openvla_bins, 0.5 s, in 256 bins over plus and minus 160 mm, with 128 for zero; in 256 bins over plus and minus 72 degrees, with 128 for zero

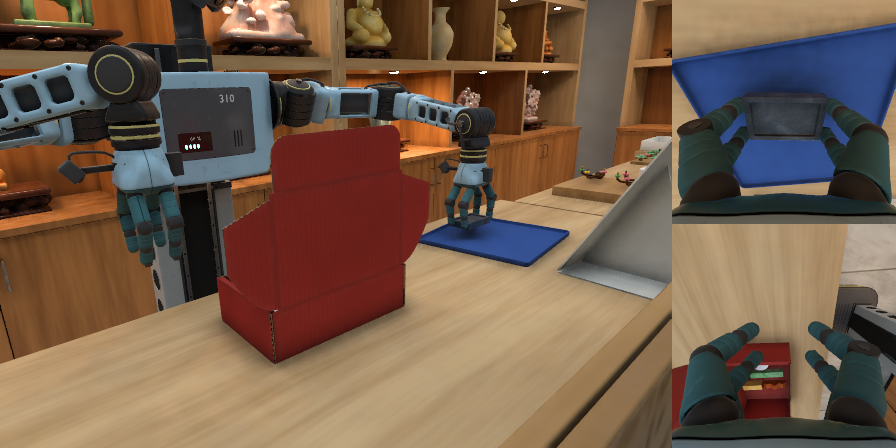R -249 30 609, 3 96 28, -60 -20 77, 50, tips 18 -33 131, 19 33 131, -19 33 131, -19 -33 131. L 319 -15 1063, 4 96 28, 78 -20 59, 79, tips 18 49 131, 19 -47 131, -19 -47 131, -19 49 131. Base. Camera 342, -4 -96 -28

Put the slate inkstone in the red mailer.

128 128 128 128 128 128 114 128 128 128 128 128 128 128 128 128 128 128 128 127 103 121 128 128 128 147 128 128 128 128 128 128 128 128 128 128 128 128 128 128 128
